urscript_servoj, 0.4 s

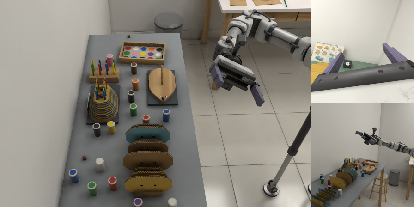R joints 56 88 -75 121 2 21 -107, 656 243 476, 5 98 21, 89 -13 43, 110. Torso joints 661. Base. Camera 889 808 1032, -3 -69 -72, -100 4 0
servoj([0.9702, 1.5341, -1.3007, 2.1123, 0.0412, 0.3644, -1.8757])
rq_move(0)
set_torso([0.661])
set_base([0.000, 0.000, 0.0000])

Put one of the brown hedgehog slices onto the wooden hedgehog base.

servoj([0.9528, 1.5674, -1.4146, 1.9600, 0.3058, -0.1784, -2.0378])
set_torso([0.658])
set_base([0.000, 0.000, -0.0003])
